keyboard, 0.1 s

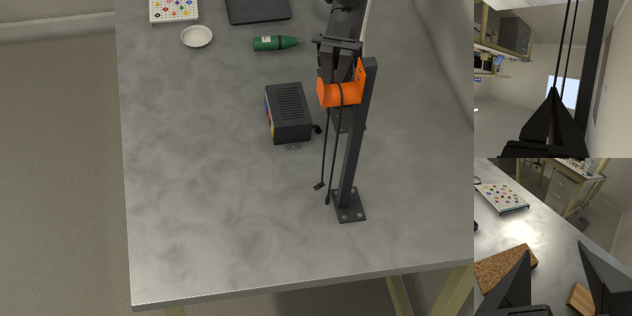R -110 1000 1638, -72 35 -59, -68 -50 54, 75. L 142 848 747, -24 41 -88, 96 -3 -28, 2. Camera 1118, -1 80 60, 100 2 0

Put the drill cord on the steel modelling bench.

L> a4 r8 w7 e1 x2
